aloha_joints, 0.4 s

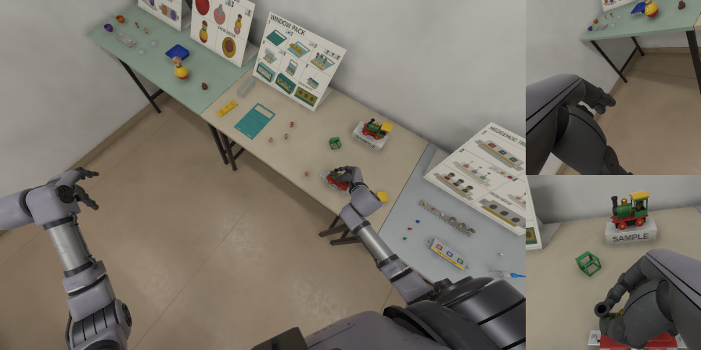R joints -25 22 99 -18 -36 116, 395 -430 89, 60 29 -74, 31 -94 -13, 1, tips 14 34 124, 21 56 125, 5 44 68, -12 41 60, -27 39 54. L joints 24 24 90 24 -77 0, 593 425 250, 0 0 -100, -100 0 0, 96, tips 15 12 123, 26 -105 124, 5 -106 125, -16 -106 122, -40 -102 103. Torso joints 595. Base. Camera 212 -20 882, 34 -13 -93, -36 -93 0
[0.419, 0.426, 1.577, 0.425, -1.349, 0.002, 1.00, 0.015, 0.012, 0.123, 0.026, -0.105, 0.124, 0.005, -0.106, 0.125, -0.016, -0.106, 0.122, -0.040, -0.102, 0.103, -0.435, 0.379, 1.730, -0.322, -0.635, 2.030, 0.01, 0.014, 0.034, 0.124, 0.021, 0.056, 0.125, 0.005, 0.044, 0.068, -0.012, 0.041, 0.060, -0.027, 0.039, 0.054, 0.595, 0.000, 0.000, 0.000]

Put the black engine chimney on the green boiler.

[0.419, 0.426, 1.577, 0.425, -1.349, 0.002, 1.00, 0.015, 0.012, 0.123, 0.026, -0.105, 0.124, 0.005, -0.106, 0.125, -0.016, -0.106, 0.122, -0.040, -0.102, 0.103, -0.434, 0.378, 1.725, -0.324, -0.631, 2.032, 0.03, 0.014, 0.033, 0.124, 0.021, 0.057, 0.126, 0.005, 0.044, 0.067, -0.012, 0.041, 0.060, -0.027, 0.039, 0.054, 0.595, 0.000, 0.000, 0.000]
